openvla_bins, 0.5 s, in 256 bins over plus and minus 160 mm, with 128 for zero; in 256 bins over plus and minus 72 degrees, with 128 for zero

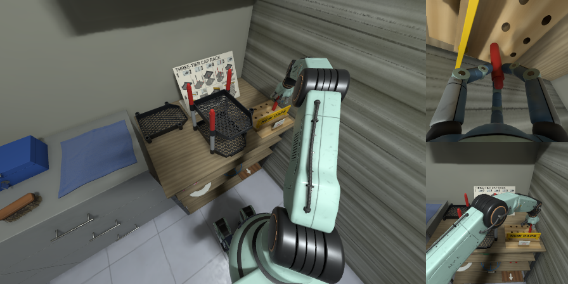R 408 -265 891, 9 26 96, -51 -82 27, 19, tips 0 -17 147, 15 9 147, -15 9 146. Base. Camera 691, 0 -57 -82

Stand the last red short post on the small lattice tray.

110 105 71 128 128 128 7 128 128 128 128 128 128 128 128 128 128 128 128
